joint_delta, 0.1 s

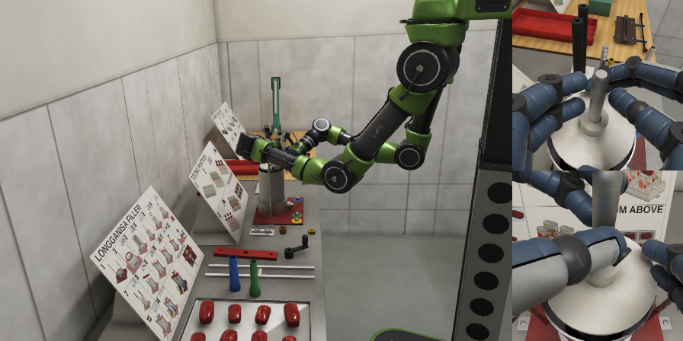R joints -1 5 103 56 -75 43, 647 -87 1006, 83 28 -49, 37 -92 11, 76, tips 0 -47 145, 12 43 147, -12 49 147. L joints -9 28 74 73 -102 26, 648 -81 1058, 37 -83 -42, -91 -42 1, 17, tips 0 18 146, 12 -17 147, -12 -17 147. Torso joints 687. Base. Camera -4 1304 1567, 43 -83 -36, -90 -44 -5

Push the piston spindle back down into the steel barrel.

R500500500500500500485t500505500i500500500m500492500 L500500500500500500491t500495500i500505500m500505500 B500500500
